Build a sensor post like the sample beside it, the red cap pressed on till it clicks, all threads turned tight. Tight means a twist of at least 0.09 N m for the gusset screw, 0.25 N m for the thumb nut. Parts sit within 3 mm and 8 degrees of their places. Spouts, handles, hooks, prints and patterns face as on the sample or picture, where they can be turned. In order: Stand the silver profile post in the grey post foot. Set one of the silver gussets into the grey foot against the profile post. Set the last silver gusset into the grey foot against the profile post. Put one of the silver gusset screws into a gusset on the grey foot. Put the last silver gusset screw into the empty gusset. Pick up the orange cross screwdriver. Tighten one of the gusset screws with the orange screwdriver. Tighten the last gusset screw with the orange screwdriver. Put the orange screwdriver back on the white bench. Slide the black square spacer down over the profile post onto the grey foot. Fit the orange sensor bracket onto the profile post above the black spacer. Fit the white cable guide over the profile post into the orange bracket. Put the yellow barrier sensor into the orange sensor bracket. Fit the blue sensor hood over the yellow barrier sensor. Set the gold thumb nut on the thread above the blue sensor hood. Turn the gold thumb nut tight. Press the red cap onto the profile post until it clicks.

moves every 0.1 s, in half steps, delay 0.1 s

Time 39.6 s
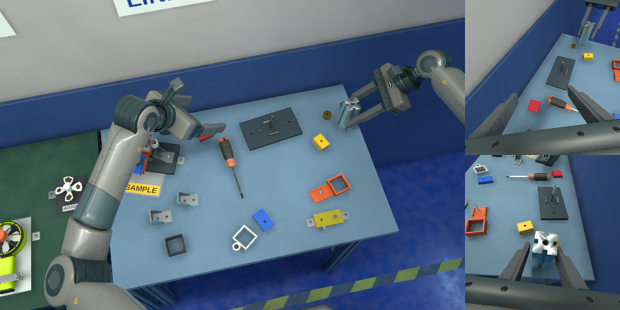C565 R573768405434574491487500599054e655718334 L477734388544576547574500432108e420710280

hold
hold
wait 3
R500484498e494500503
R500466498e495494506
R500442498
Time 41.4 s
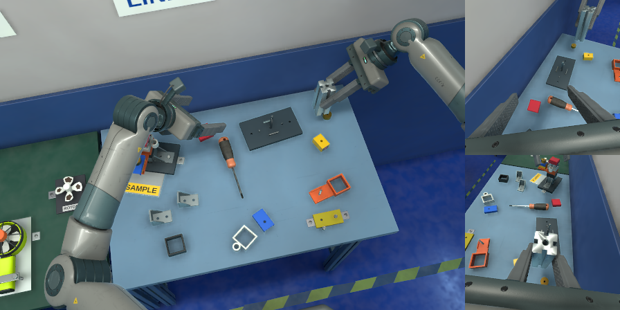C565 R549743403435575485478501597038e640708344 L477734388544577547574500432108e420710280

R361468485500486502500e370472530
R379482487500488500500
R403496488500490500500
R438502493
R468504495
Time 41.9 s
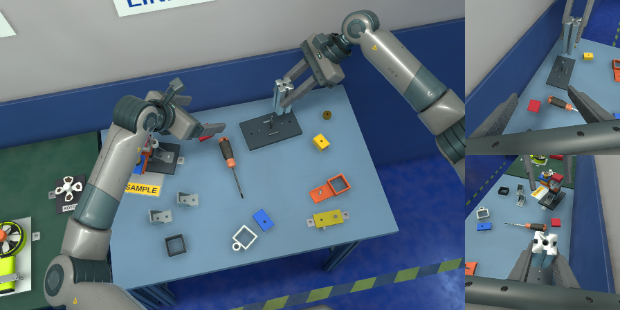C565 R522739401437575479468501595038e618703350 L477734388544576547574500432108e420710280

hold
hold
R500496498
hold
hold
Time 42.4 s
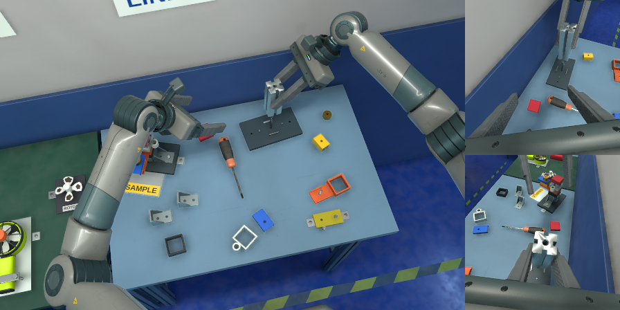C565 R518739401437574478468500595038e614703350 L477734388544576547574500432108e420710280

hold
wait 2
R504496496
R506496497
hold
hold
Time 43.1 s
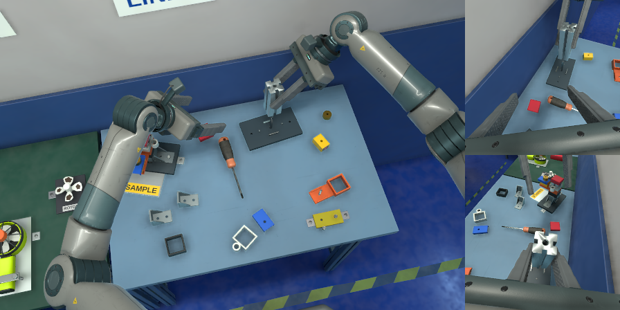C565 R518739401437575478468500595038e614703350 L477734388544576547574500432108e420710280

hold
hold
R502512498
R502528498
R500540498
R500542498
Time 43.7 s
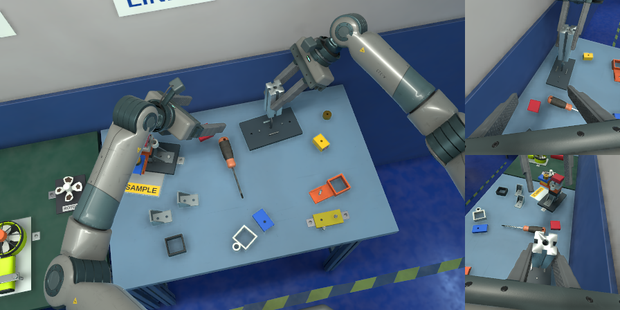C565 R518742401437574478468500595038e614704350 L477734388544576547574500432108e420710280

R502534498
R502524498
R502516496
R502512496
hold
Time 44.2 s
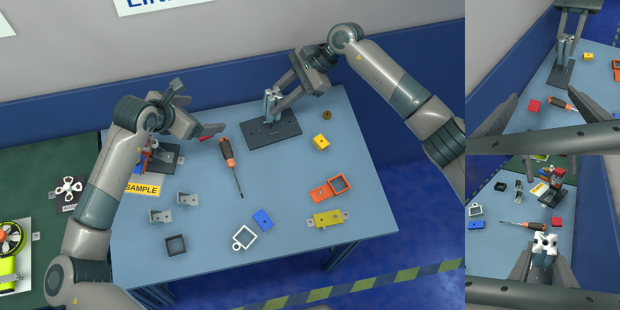C565 R518748401437574478468500595038e613706349 L477734388544576547574500432108e420710280

hold
hold
hold
hold
R502510498
R502524498
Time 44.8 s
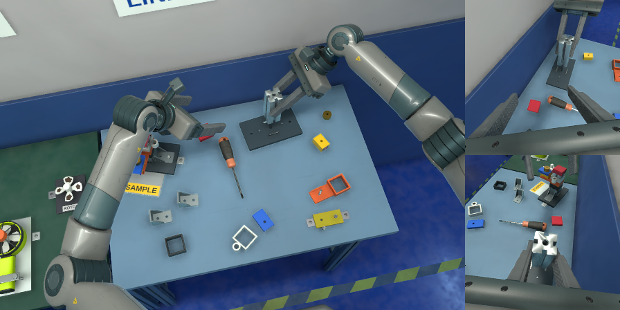C565 R518749401437575478468500595038e613707348 L477734388544576547574500432108e420710280

R502538496
R502542498
R502542498
R502540498
R502540496
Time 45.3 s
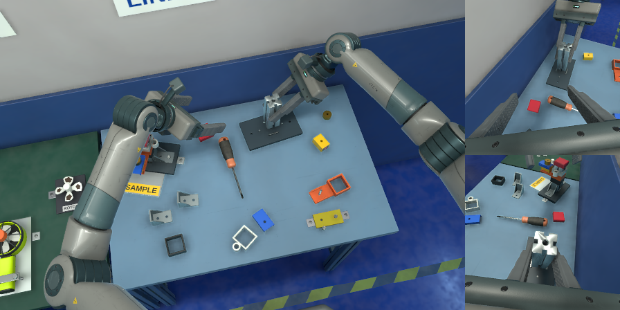C565 R518757401437574478468501595038e612709347 L477734388544576547574500432108e420710280

R502538496
R502532496
R502524498
R502514498
hold
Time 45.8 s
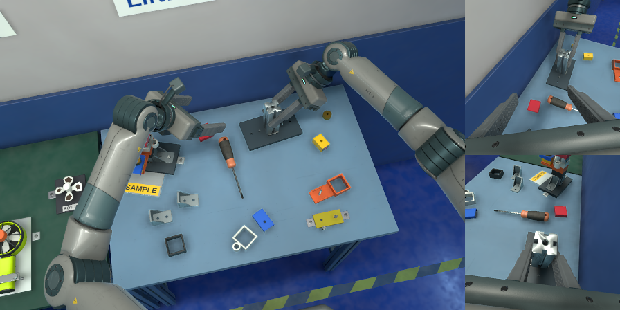C565 R518764401437574478468500595038e610712346 L477734388544576547574500432108e420710280

hold
hold
R502500496500498500510
R502500496500498500509
hold
hold
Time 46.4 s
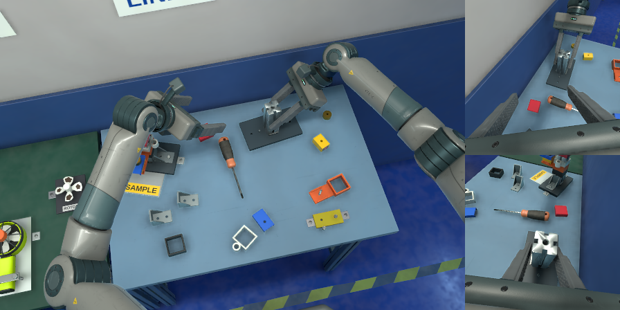C565 R518765401437574478467500594047e610712346 L477734388544576547574500432108e420710280

R502496498
hold
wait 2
R502480498500500500503 L498480498
R502458496 L487466495
R502426496 L449466486
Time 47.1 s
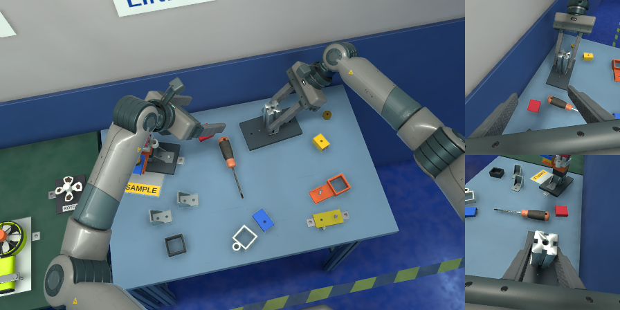C565 R518765401437574477467500594050e610712346 L477734388544576547574500432108e420710280

R501404494 L408480476
R491392487500502500500e509472513 L375496468
R477392473500504500500 L361504467
R453418453500506502500 L355506466
R431452432500508502500 L355508466e469486452
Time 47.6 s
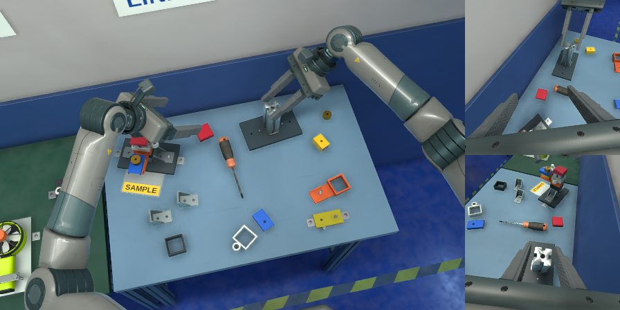C565 R517748400437575478468500595050e613707348 L459730384544576547574500432108e413706273

R414488416500510502500 L357508466
R405514407500512502500 L357508466
R402530405500512502500 L357508466500500502500
R402536403500512502500 L361508467
R402540405500512502500 L379508469
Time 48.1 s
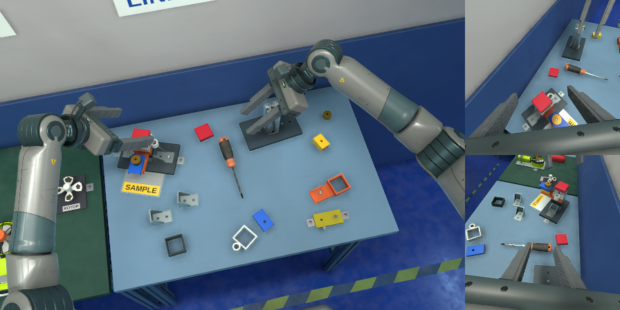C565 R500744384435574483475500597050e610713345 L430732378544576547574499432108e407702263

R404540405500512502500e444552462 L404504476
R402542405500512502500 L441500484
R402542405500512502500
R402542405500512502500 L492498497
R404540405500512502500
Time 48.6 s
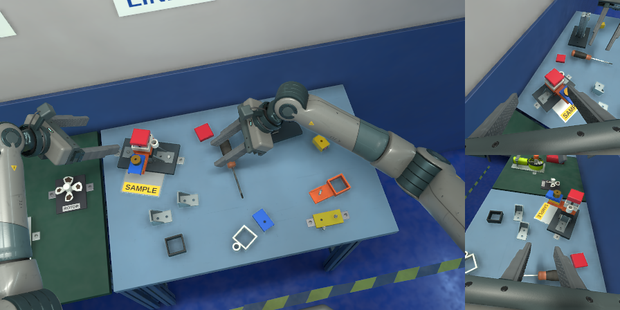C565 R480753366434574488483500598050e600723338 L412734373544576547573500432108e404699261

R404540405500512502500
R407540410500512502500
R429540430
R457536455500506502500
R480526478
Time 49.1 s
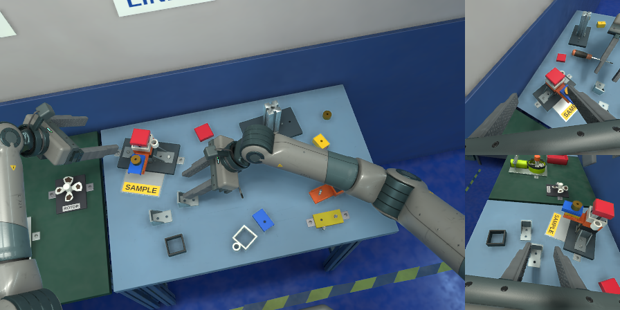C565 R461762348433574494490500600050e587729329 L411734373544577547574500432108e404699261

L504496498
R500506496
hold
hold
hold
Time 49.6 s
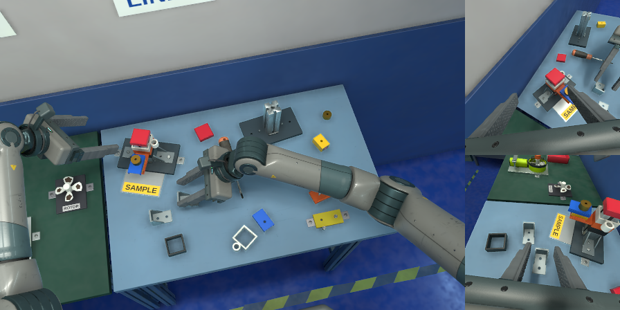C565 R458766346432573494492500600050e585731327 L411734373544577547574500432108e404699261

hold
hold
hold
L504498498
L506496499
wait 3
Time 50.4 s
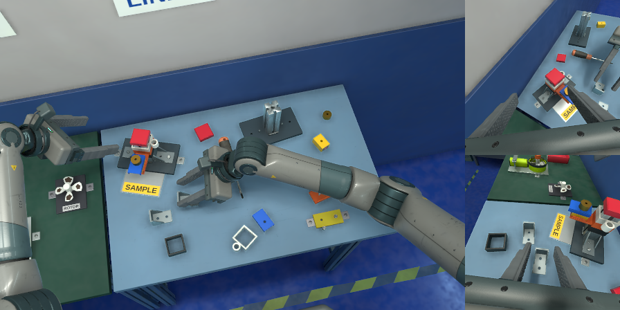C565 R458766346432573494492500600050e585732327 L412734373544577547574500432108e404699261

hold
R502516498
R502534498502502500500
R504548498
R504548498
R502544498500500500500
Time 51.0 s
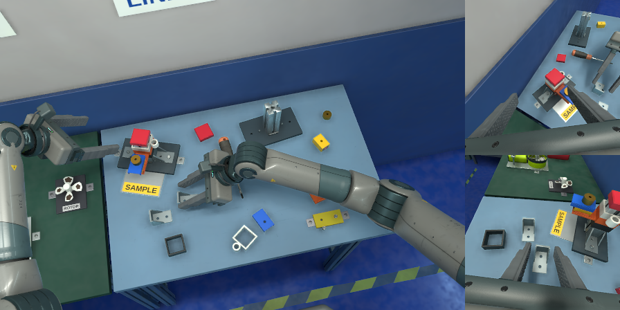C565 R458771346432573495493500600050e585733325 L412734373544577547574500432108e404699261

R502542498e492514483
R502528498 L502498498
R502514498
hold
hold
